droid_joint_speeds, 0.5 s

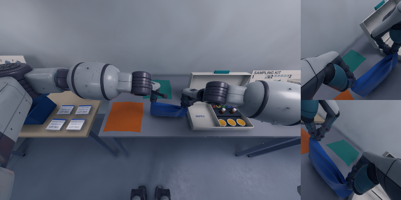R joints 87 70 -94 135 39 -61 65, 526 -219 154, 1 0 -100, 98 22 1, 0, tips 21 46 153, 31 61 154, 6 60 154. L joints 92 38 -93 130 41 -79 79, 537 -21 194, 2 -1 -100, -95 30 -2, 0, tips 20 -52 153, 30 -62 155, 5 -60 154. Torso joints 547. Base. Head 0 50. Camera 134 0 672, 64 0 -77, 0 -100 0

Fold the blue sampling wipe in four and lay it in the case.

[-0.07, 0.04, -0.11, 0.08, -0.20, 0.02, 0.12, 1.00, 0.000, 0.000, 0.000, 0.000, 0.000, 0.000, 0.000, 0.000, 0.000, -0.06, 0.00, -0.08, 0.08, -0.14, -0.03, 0.10, 1.00, 0.000, 0.000, 0.000, 0.000, 0.000, 0.000, 0.000, 0.000, 0.000, 0.000, 0.000, 0.000, 0.000, 0.00, 0.00]
